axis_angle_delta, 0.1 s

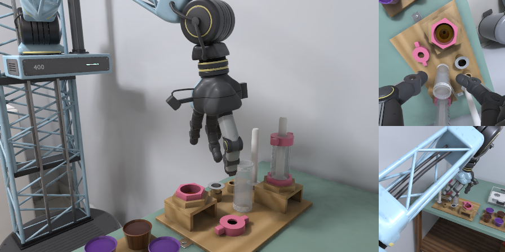R 948 37 936, 8 9 -99, -87 50 -2, 53, tips 0 -39 176, 30 124 157, 0 37 178, -30 124 157. Camera 1332 -430 1164, -70 67 -25, 70 72 -1

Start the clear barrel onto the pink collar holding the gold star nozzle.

position: 1.8 3.3 1.3; rotation: -0.39 0.32 0.86 11.0; gripper: 5.4; thumb: 0.0 -0.1 0.0; index: 0.0 0.1 0.0; middle: 0.0 0.0 0.0; ring: 0.0 0.0 0.1
